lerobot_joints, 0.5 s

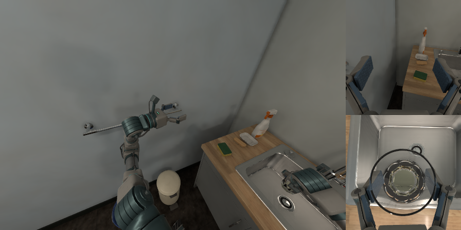R joints 100 26 -88 88 -119 85 -106, 653 -117 1077, 59 -13 -80, -21 -98 0, 74. L joints 33 63 42 142 -108 90 31, 358 395 1339, 100 -7 -7, -7 -100 0, 96. Torso joints 351. Base. Head 52 39. Camera 67 70 1666, 48 61 -63, 78 -62 0
{"right_j1.pos": 99.7, "right_j2.pos": 26.4, "right_j3.pos": -88.0, "right_j4.pos": 88.4, "right_j5.pos": -119.4, "right_j6.pos": 84.8, "right_j7.pos": -105.5, "right_grip.pos": 77, "left_j1.pos": 33.3, "left_j2.pos": 62.9, "left_j3.pos": 42.2, "left_j4.pos": 142.4, "left_j5.pos": -108.4, "left_j6.pos": 90.4, "left_j7.pos": 31.0, "left_grip.pos": 100, "t1.pos": 351.3, "forward.pos": 0.0, "left.pos": 0.0, "turn_left.pos": 0.0, "pan.pos": 51.5, "tilt.pos": 38.9}

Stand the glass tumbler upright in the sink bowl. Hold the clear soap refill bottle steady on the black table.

{"right_j1.pos": 99.7, "right_j2.pos": 26.4, "right_j3.pos": -88.0, "right_j4.pos": 88.4, "right_j5.pos": -119.4, "right_j6.pos": 84.9, "right_j7.pos": -105.5, "right_grip.pos": 67, "left_j1.pos": 33.3, "left_j2.pos": 62.9, "left_j3.pos": 42.3, "left_j4.pos": 142.4, "left_j5.pos": -108.3, "left_j6.pos": 90.5, "left_j7.pos": 31.0, "left_grip.pos": 100, "t1.pos": 351.4, "forward.pos": -0.1, "left.pos": 0.0, "turn_left.pos": 0.0, "pan.pos": -6.9, "tilt.pos": 41.4}
